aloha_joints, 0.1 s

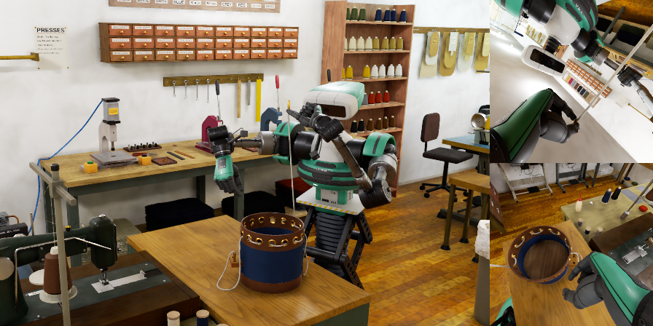R joints 95 44 -72 83 101 -84 32, 528 -134 1140, -43 29 -85, 89 31 -34, 8, tips 15 31 124, 15 63 125, 6 43 74, -10 41 66, -22 39 60. L joints 76 15 -22 80 144 -87 -144, 412 -2 1425, 1 -96 28, 99 5 14, 0, tips 16 -37 124, 16 -55 126, 6 -45 63, -10 -43 56, -22 -42 51. Torso joints 297. Base. Camera 2010 834 1708, -81 -52 -25, -54 84 2
[1.321, 0.265, -0.380, 1.402, 2.517, -1.525, -2.518, 0.00, 0.016, -0.037, 0.124, 0.016, -0.055, 0.126, 0.006, -0.045, 0.063, -0.010, -0.043, 0.056, -0.022, -0.042, 0.051, 1.664, 0.776, -1.256, 1.447, 1.757, -1.472, 0.562, 0.08, 0.015, 0.031, 0.124, 0.015, 0.063, 0.125, 0.006, 0.043, 0.074, -0.010, 0.041, 0.066, -0.022, 0.039, 0.060, 0.297, 0.000, 0.000, 0.000]

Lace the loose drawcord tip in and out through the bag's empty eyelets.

[1.434, 0.224, -0.316, 1.430, 2.375, -1.394, -2.390, 0.00, 0.017, -0.046, 0.121, 0.018, -0.046, 0.122, 0.006, -0.045, 0.063, -0.010, -0.043, 0.056, -0.022, -0.041, 0.052, 1.663, 0.775, -1.257, 1.448, 1.758, -1.472, 0.564, 0.08, 0.015, 0.030, 0.124, 0.015, 0.063, 0.125, 0.006, 0.044, 0.074, -0.010, 0.041, 0.066, -0.021, 0.039, 0.060, 0.298, 0.000, 0.000, 0.000]
